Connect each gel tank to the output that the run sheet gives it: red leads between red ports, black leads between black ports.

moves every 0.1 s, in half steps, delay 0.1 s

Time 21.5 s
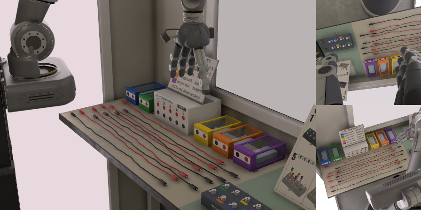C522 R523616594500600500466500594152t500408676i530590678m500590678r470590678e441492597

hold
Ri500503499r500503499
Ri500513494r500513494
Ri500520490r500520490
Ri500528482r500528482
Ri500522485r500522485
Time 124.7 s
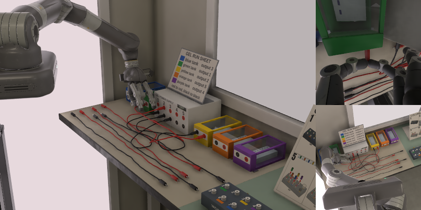C522 R473696739514594468546466418000t500487658i530595676m500508660r470595676e399579706

hold
hold
hold
hold
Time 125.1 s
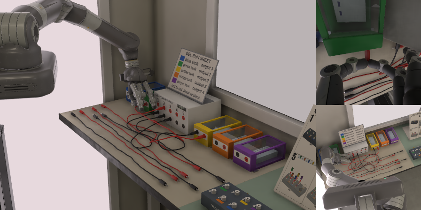C522 R473696739514594469546466418000t500487658i530595676m500508660r470595676e399579706

R499500498
hold
hold
hold
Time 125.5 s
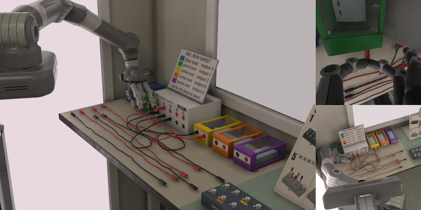C522 R473696739514594469546466418000t500487658i530595676m500508660r470595676e399579706

R502498500501500494500t500507496m500489494
R506498501505498489500
R507496504508496485500
R509496504507498487500t500508495i500499500m500488493e467496500
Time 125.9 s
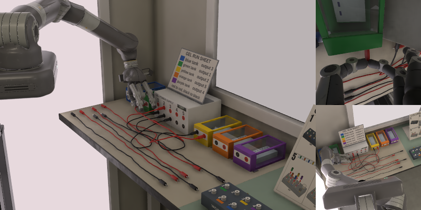C522 R473696739518594470545466418000t500487658i530595676m500508660r470595676e396579707

R513494505507498489500e477504503
R515494508e490500500
R517496508
R519496508
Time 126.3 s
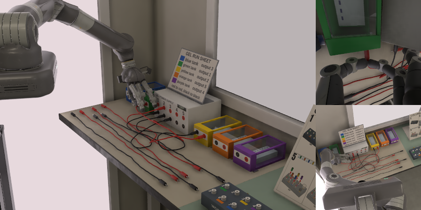C522 R474695740524594474544466417000t500486659i530594677m500508660r470595676e391578707

R520494509
R522494509
R520494509
R515494506
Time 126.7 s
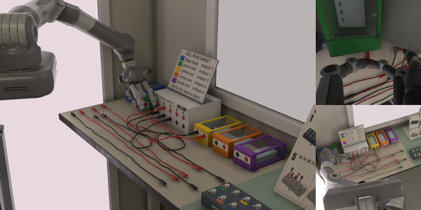C522 R475696740524594474544466417000t500486659i530594676m500508660r470595676e392579707

R511496505
R506496501
R504496499
R504498499
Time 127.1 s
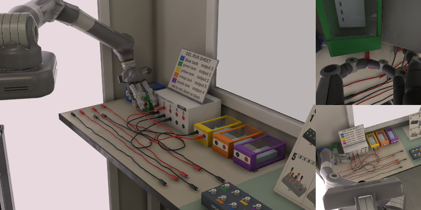C522 R475696740525594475544466417000t500486659i530594676m500508660r470595676e391578707

hold
R502498500
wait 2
Rt500506496i500507497m500493495r500506497
R500498498t500499498i500517491m500502498r500519489
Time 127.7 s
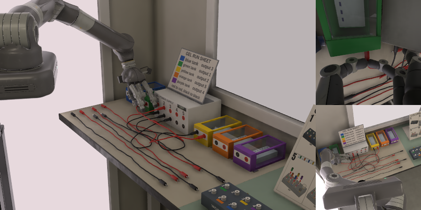C522 R475696740525594475544466417000t500486659i530594676m500508660r470595676e391578707

Rt500494499i500522487m500509500r500520489
R499498498t500494499i500519487m500510500r500516490
Rt500494500i500515488m500509502r500514489
R496500499t500497500i500511492m500504501r500510492
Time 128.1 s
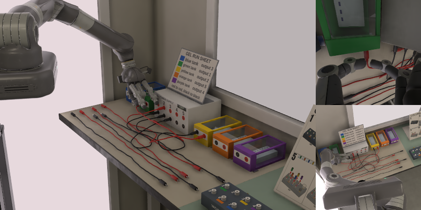C522 R475695739525594475544466417011t500482658i530616664m500516659r470615665e390578707

R496500499t500499500
R497498497
R499488498
R500478498
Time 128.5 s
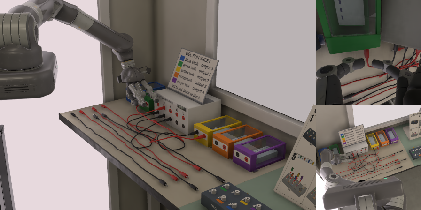C522 R474695739525594475544466417015t500480658i530625657m500518660r470625657e390577707

R500474498
R497476497
R485480494
R472484489
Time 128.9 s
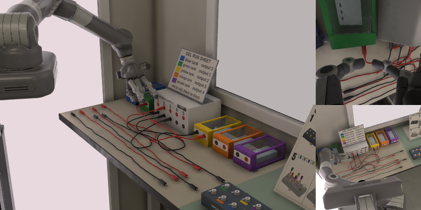C522 R473690739525594475544466417015t500480658i530625657m500518660r470625657e388574707

R458484486500496500500
R446484485503488503500
R432482484506470508500
R424482484510452511500
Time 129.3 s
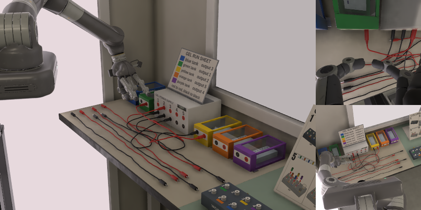C522 R463686736525594479551469420015t500480658i530625657m500518660r470625657e380566705

R421484487511442515500
R419486493510436519500
R423492502508434520500
R425496511505434522500
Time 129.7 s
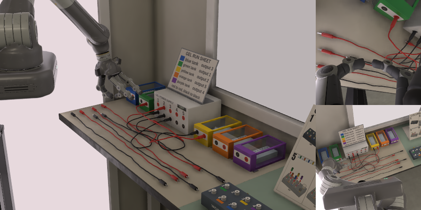C522 R447684734521598495581480444015t500480658i530625657m500518660r470625657e378544698

R437502522501434523500
R455508533499432522500
R476514540496432524500e577512504
R496518544494434523500e577534512
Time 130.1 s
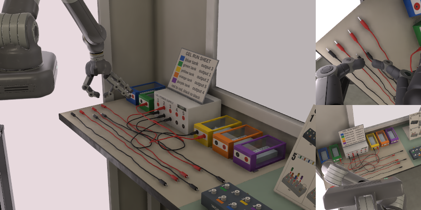C522 R432684740503600503600497499015t500480658i530625657m500518660r470625657e392534694

R512520544491434522500e574552517
R523520540489436520500
R526516531492452515500
R520510519494468509500
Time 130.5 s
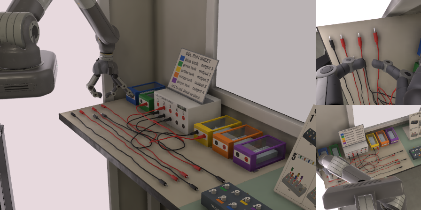C522 R434688749489599495590512542015t500480658i530625657m500518660r470625657e407544697

R508504510497484505500
hold
hold
hold
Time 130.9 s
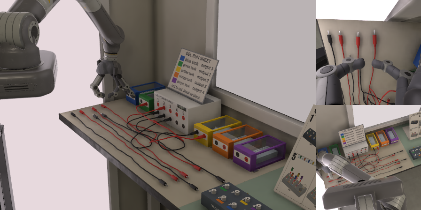C522 R436689751485598490582518554015t500480658i530625657m500518660r470625657e411550699

R505488481503500497500
R512476460503502495500
R523466436506508491500
R535464414507510487500
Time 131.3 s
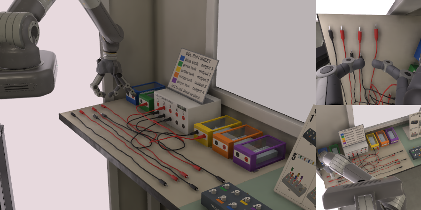C522 R438686745488599493583514554015t500480658i530625657m500518660r470625657e411545697

R544466401508512485500
R551472395508512483500
R558480393508512481500
R562484393508512481500
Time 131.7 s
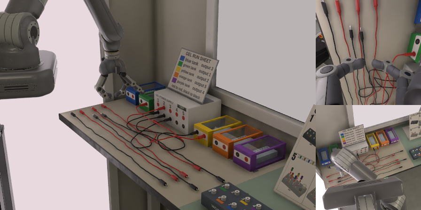C522 R449679724500600500589500546015t500480658i530625657m500518660r470625657e412528687

R564488396508512481500
R565490398507512481500
R569494401506514483500
R570498402507514481500
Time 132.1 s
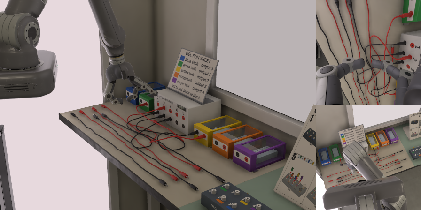C522 R463677701515599506592484537015t500480658i530625657m500518660r470625657e420518676

R574502402505512481500
R576502405505512481500
R579506410505512481500
R582510413505512481500
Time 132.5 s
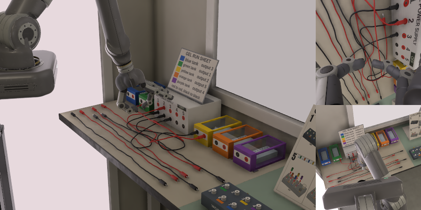C522 R480677680529595509591469527015t500480658i530625657m500518660r470625657e433516664

R580514424505512481500
R574516439504512482500
R559516460503508488500
R540514477502504492500
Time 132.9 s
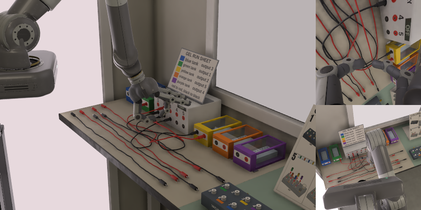C522 R496679665541591509589458519015t500480658i530625657m500518660r470625657e447520654

R521506489
hold
hold
hold
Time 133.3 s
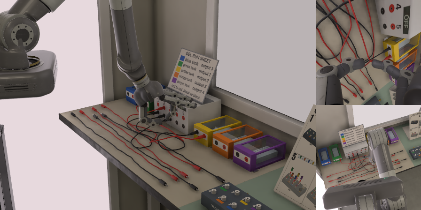C522 R502681662544589509588455517015t500480658i530625657m500518660r470625657e452523652

R508514502
R516530504
R519538505
R519538505
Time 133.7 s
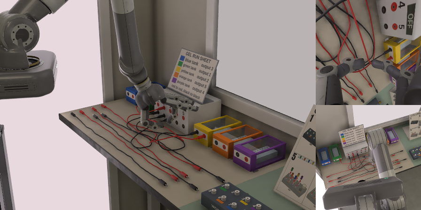C522 R504686663544589509588455517015t500480658i530625657m500518660r470625657e454526653

R518536504
R519534505
R522522503
R522506503
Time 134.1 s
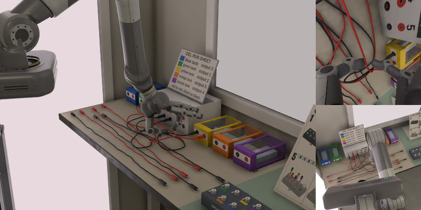C522 R508693664544589509588455517015t500480658i530625657m500518660r470625657e459534655

R512498501
R504498501
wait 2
Rt500505500m500496500
Rm500495500
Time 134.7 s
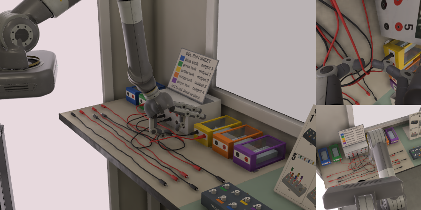C522 R511693664545589509588455517015t500480658i530625657m500518660r470625657e460535654

Rt500505500m500495500
Rt500504500m500495500
Rt500503500m500495500
Rt500504500m500495500
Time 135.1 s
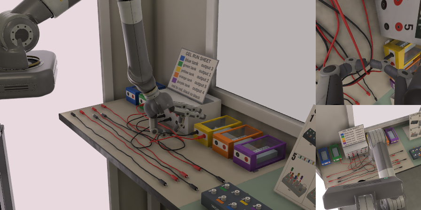C522 R511693664545589509588455517004t500485658i530625657m500512660r470625657e460535654

Rt500504500m500495500
Rt500504500m500495500
R500496500t500504500m500494500
R498480501500498498500t500505499
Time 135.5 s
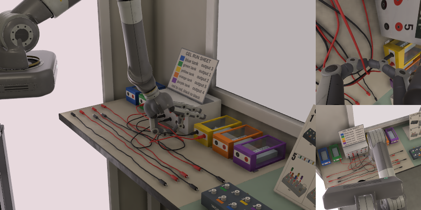C522 R511693664545589509588455517000t500488659i530625657m500508661r470625657e460535654

R497460505501496496500t500505499
R494444507501492494500t500506499m500495498
R492434508502490492500t500504498m500496497
R491432512502490492500t500503497i500498502m500493496r500499501
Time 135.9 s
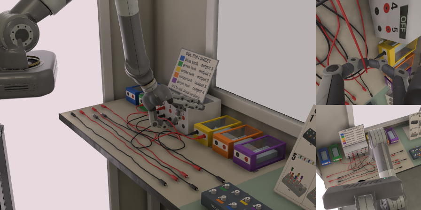C522 R510684665547587511585451520000t500489660i530625657m500508663r470625657e456528653

R488432516501492494500t500505496i500493506m500489494r500495504
R487434520501492494500t500505496i500493506r500491508
R485434521502490492500i500492506
R485436521502490492500i500492506r500492506
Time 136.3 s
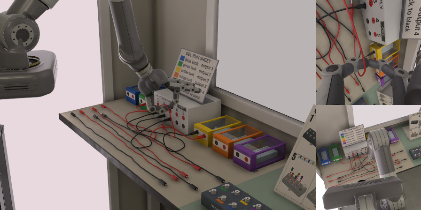C522 R507669669551585516581447525000t500489659i530619662m500507662r470619662e447516650

R482438523503492495500i500492506r500492506
R481438528503492495500i500492505r500492506
R481442528501490494500i500492505r500492505
R481452526501492494500i500492505r500496503
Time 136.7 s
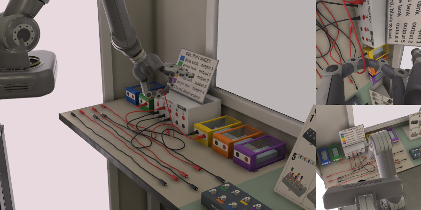C522 R504656674554582521577442529000t500489659i530611668m500507662r470611668e436506646

R485462519501494494500i500492505
R493480511i500492505r500498501
R499494504i500493504r500500499
hold
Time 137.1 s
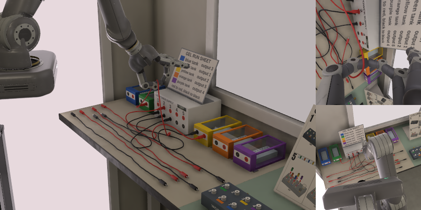C522 R500648679556580524573439532000t500489659i530600674m500507662r470605672e429501645

R500500500i500498501
Ri500499500
Ri500499500
Ri500499500
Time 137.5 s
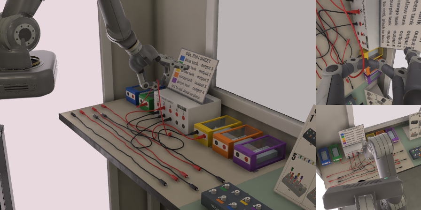C522 R500648679556580524573439532000t500489659i530597676m500507662r470602674e429501645

Ri500498501
hold
hold
Ri500499500
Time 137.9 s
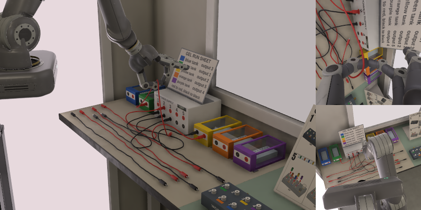C522 R500648679556580524573440532000t500489659i530595676m500507662r470602674e429501645

hold
hold
hold
hold
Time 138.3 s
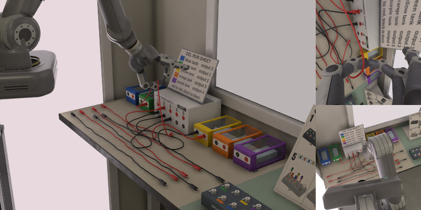C522 R500648679556580524573440532000t500489659i530594676m500507662r470602674e429501645

hold
hold
hold
hold
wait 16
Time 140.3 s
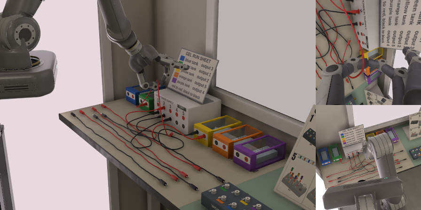C522 R500648679556580524573440532000t500489659i530594676m500507662r470602674e429501645

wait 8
R500498500
R500494498
R499490498
R499488498
R499488498
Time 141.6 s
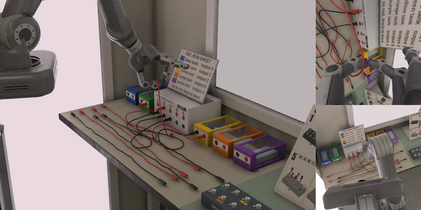C522 R500647678555580524573440532000t500489659i530594676m500507662r470602674e428501644

R500488498
R500488498
R498488500
R498488500
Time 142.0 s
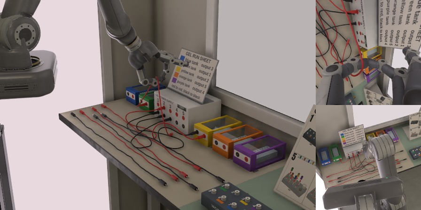C522 R500644678556580524573440532000t500489659i530594676m500507662r470602674e426499643

R500488498
R500488498
R499488498
R499488498
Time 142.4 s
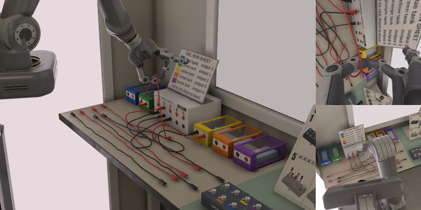C522 R500641678556580524573439532000t500489659i530594676m500507662r470602674e424498641

R499488498
R499488498
R499490498
R499490498
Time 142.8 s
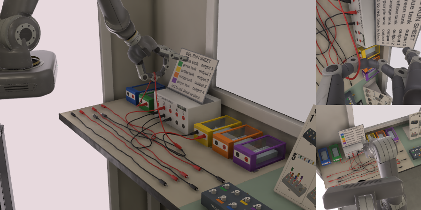C522 R500639678556580524573439532000t500489659i530594676m500507662r470602674e421496640

R500488498
R500488498
R498488500
R498488500
